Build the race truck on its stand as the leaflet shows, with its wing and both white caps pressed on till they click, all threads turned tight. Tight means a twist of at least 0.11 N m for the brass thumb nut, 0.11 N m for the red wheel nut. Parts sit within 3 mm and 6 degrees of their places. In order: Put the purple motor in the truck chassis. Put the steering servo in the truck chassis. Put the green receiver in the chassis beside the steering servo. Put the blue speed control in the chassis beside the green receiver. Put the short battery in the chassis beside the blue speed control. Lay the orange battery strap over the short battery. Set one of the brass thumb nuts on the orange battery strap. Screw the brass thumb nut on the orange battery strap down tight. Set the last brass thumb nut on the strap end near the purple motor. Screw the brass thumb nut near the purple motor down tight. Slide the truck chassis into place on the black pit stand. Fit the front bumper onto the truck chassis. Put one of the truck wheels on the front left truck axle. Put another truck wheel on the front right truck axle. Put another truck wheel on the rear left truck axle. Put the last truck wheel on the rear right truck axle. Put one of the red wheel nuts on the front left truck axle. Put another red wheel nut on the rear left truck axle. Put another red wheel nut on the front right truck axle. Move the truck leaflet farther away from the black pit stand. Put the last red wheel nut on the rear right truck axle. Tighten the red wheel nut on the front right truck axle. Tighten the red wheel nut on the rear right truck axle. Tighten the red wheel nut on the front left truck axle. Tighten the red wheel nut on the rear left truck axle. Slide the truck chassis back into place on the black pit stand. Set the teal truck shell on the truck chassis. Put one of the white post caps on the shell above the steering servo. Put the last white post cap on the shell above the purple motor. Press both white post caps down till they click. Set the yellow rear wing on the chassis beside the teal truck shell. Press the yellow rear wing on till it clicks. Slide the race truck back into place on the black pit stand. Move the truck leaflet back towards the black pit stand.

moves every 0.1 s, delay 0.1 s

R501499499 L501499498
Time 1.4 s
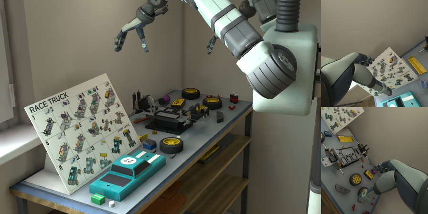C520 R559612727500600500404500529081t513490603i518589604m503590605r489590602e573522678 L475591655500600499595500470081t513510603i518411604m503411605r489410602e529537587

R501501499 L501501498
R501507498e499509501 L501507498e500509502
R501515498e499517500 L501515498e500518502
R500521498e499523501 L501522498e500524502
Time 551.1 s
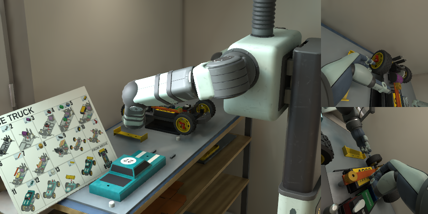C520 R506663709471596500404471499000t518537567i514543605m505537563r491534556e607597721 L476666697543506590579448466052t513507604i513422607m505464563r492466555e481611590

L497507500
L494506497
L489505492i505468482
R502504500 L484505488i503469482
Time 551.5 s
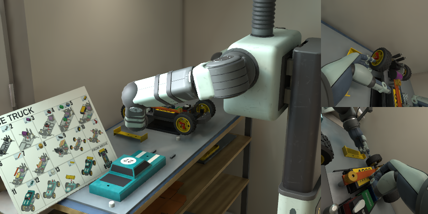C520 R506663709471596500404471499000t518537567i514543605m505537563r491534556e607597721 L478667695544505590578449465055t513507604i519416606m505464563r492466555e481611588

R502494500 L480504483i501470483
R501485500 L481504484i498471483
R498476499i500501500 L485504488i496472483
R500479498i500501500 Li493512506
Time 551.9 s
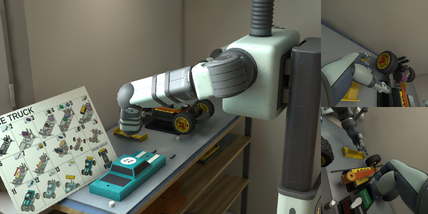C520 R505658709473596499404473498000t518537567i515539604m505537563r491534556e609594721 L471669691542505590579449466067t513507604i518391593m505464563r492466555e478611584

R503488498i500501500 Li495521511
Ri500501500 Li497519509
R501499499i500502501 Li499509503
hold
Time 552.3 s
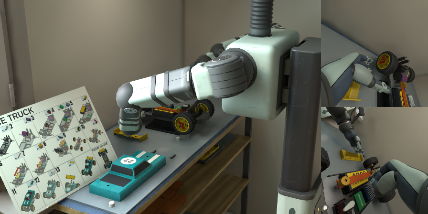C520 R506655709473596500404473499000t518537568i515538604m505537563r491534556e610593721 L472668691542506591579449466055t513507604i513416605m505464563r492466555e478610584

Rt500501502i499505502
Rt499499514i498516503
Rt497484532i497530504
Rt496461533i499538500
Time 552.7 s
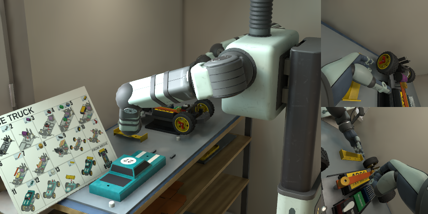C520 R506655709473596500404473499000t516535584i513553608m505537563r491534556e610593721 L472668691542505591579449466054t513507604i513418606m505464563r492466555e478610584

Rt497458520i500534497
Rt498470505
Rt499485499i500514497
hold
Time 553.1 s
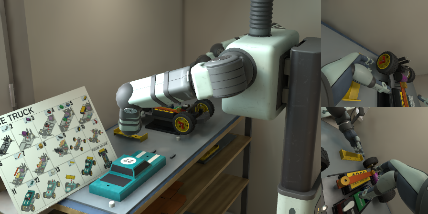C520 R506655709473596500404473499053t513494604i513583606m505537563r491534556e610593721 L472668691542505591579449466054t513507604i513418606m505464563r492466555e478610584

Rt500496499
hold
Rt500499500
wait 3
Lt502499500i500495499
Lt522485502i501488496m499500509r500500503
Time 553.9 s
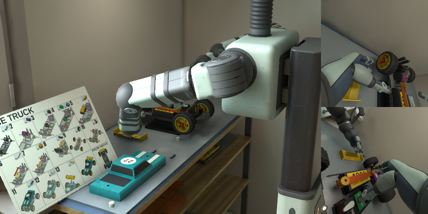C520 R506655709473596500404473499061t513489603i513589604m505537563r491534556e610593721 L472668691542505591579449466054t513507604i513418606m505464563r492466555e478610584

Lt544461493i505476488m498483534r499497522
Lt546439476i507472483m498441540r496467544
Lt520429462i508475481m499414514r494423529
Lt493443465m500431491r495420503
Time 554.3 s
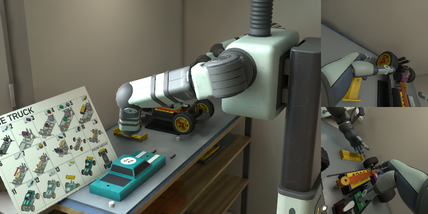C520 R506655709473596500404473499061t513489603i513589604m505537563r491534556e610593721 L472668691542505591579449466039t557472598i517396597m503445599r491462582e478610584

Lt483467479i503493493
Lt492488492i500500499r500484490
Lt495501501i496514512m500511507r500500501
Lt494514509i492541522m499548514r501528514
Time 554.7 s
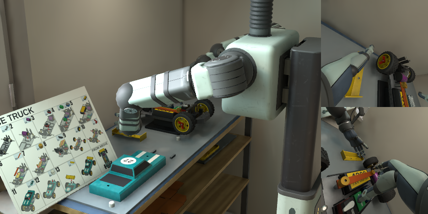C520 R506655709473596500404473499061t513489603i513589604m505537563r491534556e610593721 L472668691542505591579449466023t552416564i522384587m503377591r486383587e478610584

Lt485526510i493562518m501578492r504568504
Lt476535503i498560506m502568465r505574473
Lt475532495i501537498m500535462r504548455
Lt484522496i500514497m500509480
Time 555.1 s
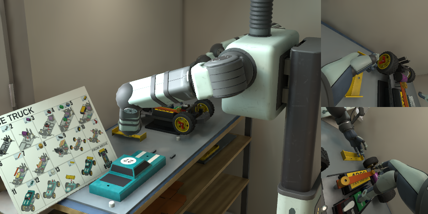C520 R506655709473596500404473499061t513489603i513589604m505537563r491534556e610593721 L472668691542505591579449466000t536440574i514444608m504454587r490451590e478610584

Lt491510498i500502499m501502494r501502486
Lt494506498i499497501m501501495
Lt495504497i499495502
R502497499t500504501i500496501 L502498498t494505495i498494502e500503498
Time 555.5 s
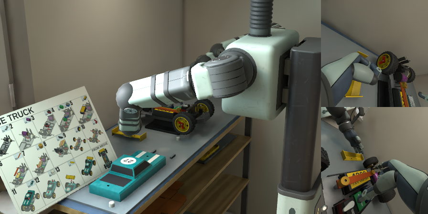C520 R506655709473596500404473499061t513489603i513589604m505537563r491534556e610593721 L472668691542505591579449466000t525459573i516467602m505464564r492466556e478610584

R507487500498502499500 L511492495500501502500t495504496
R513476501495505497500t500503501 L521484491499503505500t495504495
R523470504492509495500 L532475488499505508500t496502498i498496501
R530471506489511495500 L539471486499507510500t498501498i498497501
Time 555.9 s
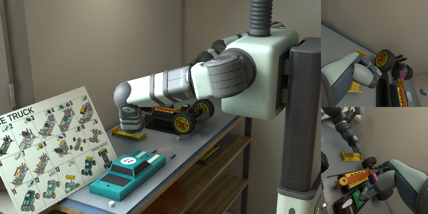C520 R510649710475597496403475504055t513493604i513585605m505537563r491534556e615590720 L478664689544509589580452465000t520464569i515463604m505464562r492466556e475605581

R532479506487512495500 L541471487498509512500t499500498
R530488506486512495500 L538474490497510515500i499497501
R526495506484512496500 L531481494497510516500t499499499
R522497506484511498500 L525486498497510516500
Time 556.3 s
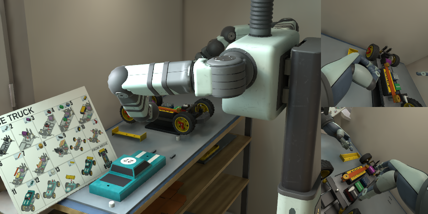C520 R521642712480597484404484522055t513493604i513585605m505537563r491534556e624588717 L492654684551519584583464457000t519465568i514460605m505464562r492466556e473595580

R520498505484510499500 L519491501497510515500
R519498504484510500500 L517493502497511516500
R518499504483510501500 L515494502497511516500t499499500
R518500504483509502500e516496491 L515494502497511516500
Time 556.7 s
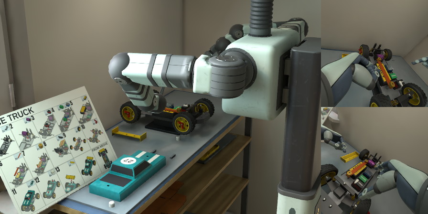C520 R531641715477590462409494541055t513493604i513585605m505537563r491534556e633587712 L502650685557537573582483445000t518464568i514459605m505464562r492466556e475585586

R517501503482508503500e514495491 L514495503496510516500t500499500
R516502503483508504500 L514496504497510516500
R516504503482507505500 L513497504497511516500
R517504504482507505500 L511497505497511516500
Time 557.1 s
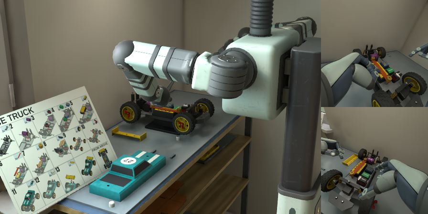C520 R537642716468577444415502552055t513493604i513585605m505537563r491534556e639585708 L508649686557554562574498433000t518463568i514459605m505464562r492466556e478578591

R516504503483506505500 L508497506497510516500
R516504503482506505500 L508498506497510516500
R516504503482505506500 L508499505496510516500e511489513
R515504502482504507500 L507500506496510516500e512491514
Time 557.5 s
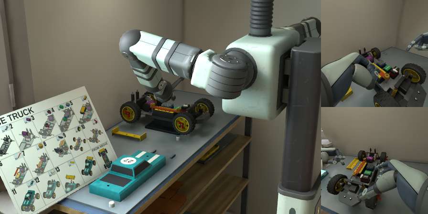C520 R544643718458557430419511558055t513493604i513585605m505537563r491534556e643586705 L511649688552569551562511422000t518463568i514459605m505464562r492466556e483572597

R515505502483504507500 L506500507497510516500e514489515
R516506502482504507500 L506500507497511516500
R516510502482503507500 L503501509497510516500
R516513502483503507500 L500503511497510515500
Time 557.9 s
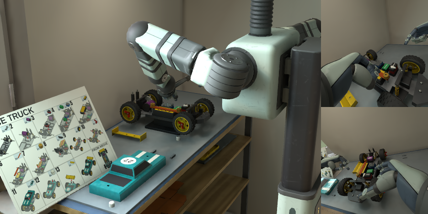C520 R550645719449533421421518558055t513493604i513585605m505537563r491534556e643588705 L513650692541582540546519413000t518463568i514459605m505464562r492466556e489567603

R512514502488502505500 L496503511498507511500
R508512500493501503500 L494502509499504506500
R506511499495501503500 L493503507499503504500
R506511499496501502500 L493503507499502504500
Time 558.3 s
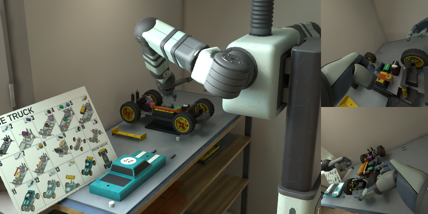C520 R554650720446516418421522557055t513493604i513585605m505537563r491534556e640591707 L511652696532588534535522409000t518463568i514459605m505464562r492466556e492567607

R506511500496501502500e487507509 L494502508500502504500
R506512500495501502500e486509509 L494503508500503504500
R507512499495501502500e487511508 L493503508499503504500e501510504
R506510500497501502500 L492503508499502504500e498512502
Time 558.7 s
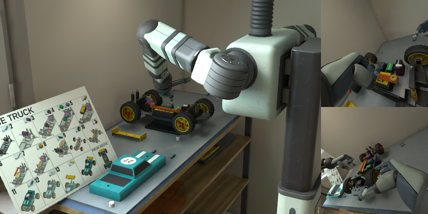C520 R557655721444509418421524556055t513493604i513585605m505537563r491534556e635595710 L508654700529590532530523408000t518463568i514459605m505464562r492466556e493570609

R507512499497500501500 L491504507500501503500e499512502
R507514498497500501500 L490503507500501502500e501512504
R506514498497500501500 L490504508500502502500
R504510498498500501500 L492502507500501502500
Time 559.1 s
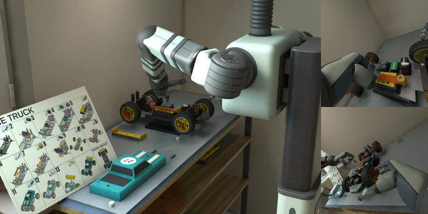C520 R559661721443505418421525556055t513493604i513585605m505537563r491534556e637603707 L504655704526592531527523407000t518463568i514459605m505464562r492466556e493575610

R502505498
L499499500500500501500
hold
hold
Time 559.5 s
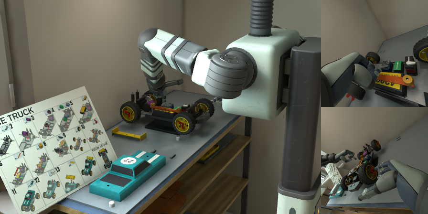C520 R560663721443503418421525555055t513493604i513585605m505537563r491534556e637605706 L502656705524592530526524406000t518463568i514459605m505464562r492466556e494575610

L501499498
hold
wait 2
R497497493500501500500 L500508498501501500500
R493497487499501501500 L500516498501502500500e497519500
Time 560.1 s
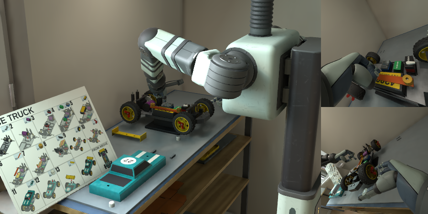C520 R560663721443503418421525556055t513493604i513585605m505537563r491534556e638604707 L502656705524592530526524406000t518463568i514459605m505464562r492466556e494576610

R492497485 L500518498i500501500e496522499
R493498488 L499514498e497518499
R493498494 L500511498
R493498500 L501510498
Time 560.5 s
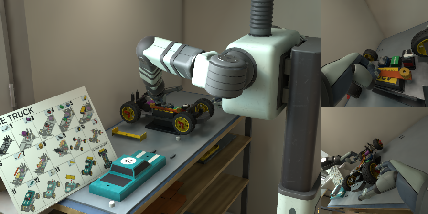C520 R556662716443502418421525556055t513493604i513585605m505537563r491534556e637604707 L502663705525592531525525406000t518463568i515461604m505464562r492466556e492583610

R492499503 L501510498
R492502504 Li500498501
R493506504
R494508503i499502500
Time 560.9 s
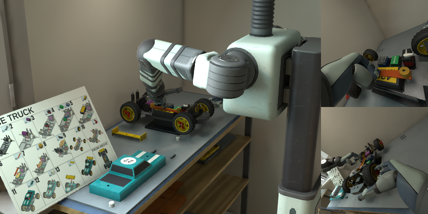C520 R553663717443502418421525556054t513493604i513583605m505537563r491534556e636606707 L502663705525592532525526407000t518463568i515462604m505464562r492466556e492584610

R497509501 Li499496501
R499510500i499504499
R502510499
R505509497i498503499
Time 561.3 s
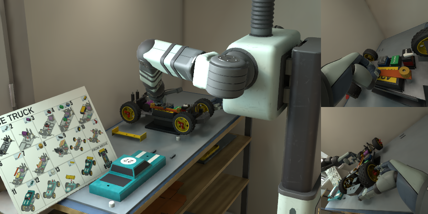C520 R552666718443502418421524556055t513493604i514584606m505537563r491534556e635610706 L502663705525591532525526407000t518463568i515462604m505464562r492466556e492584610

R508506495
R509504494i497502499
R509500494i496500499
R509498494i496497500 Li499495502
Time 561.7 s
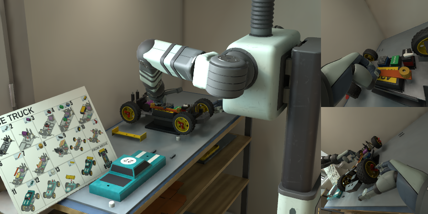C520 R555668717442502418421524556058t513493604i514590604m505537563r491534556e637610705 L502663705525591532525526407000t518463568i515462604m505464562r492466556e492584610

R508495494i496495501
R507492494 Li499494502
R504490496i500495502
R500489498 Li498492502
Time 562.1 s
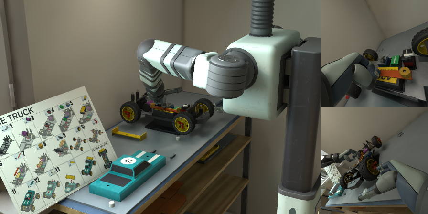C520 R558666715442502418421525556055t513493604i509585605m505537563r491534556e638606705 L502663706525592532525526407000t518463568i515462604m505464562r492466556e492584610

R497489501i502499501 Li498492502
R495490502i503500500
R492493504
R491496505i503502500
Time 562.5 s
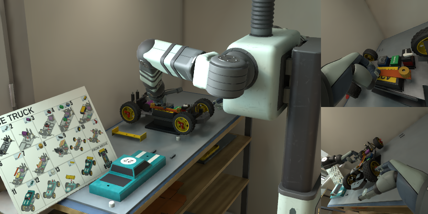C520 R557662715443502418421525556053t513493604i511581606m505536563r491534556e637604707 L502663705525592532525526407000t518463568i515461604m505464562r492466556e492584610

R491499505i503505499
R492502504i502507498
R493505504
R494508503i501507498
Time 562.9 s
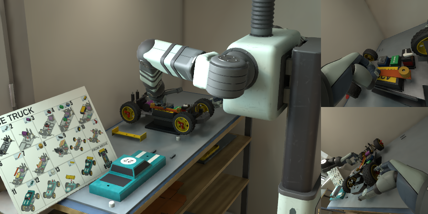C520 R553662717443502418421525556053t513493604i514581606m505536563r491534556e636606707 L502663705525592532525526407000t518463568i515461604m505464562r492466556e492584610

R496509502i500509497
R499510500i499510497 Li498492502
R502510498
R504509497i498507497
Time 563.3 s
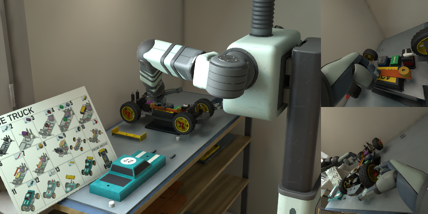C520 R552666718443502418421525556055t513493604i515586605m505536563r491534556e635610706 L502663705525592532525526407000t518463568i515461604m505464562r492466556e492584610

R507507496
R509505495i497502499 Li498491502
R509502494i497501499
R509499494i496499500
